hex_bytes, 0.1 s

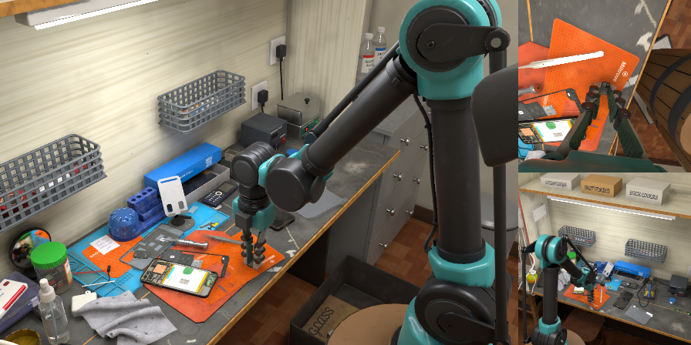R 4 771 848, 0 100 0, 81 0 -58, 13. Camera 795, 1 53 85, 100 -2 0

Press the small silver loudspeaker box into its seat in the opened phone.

800800800800800800F22
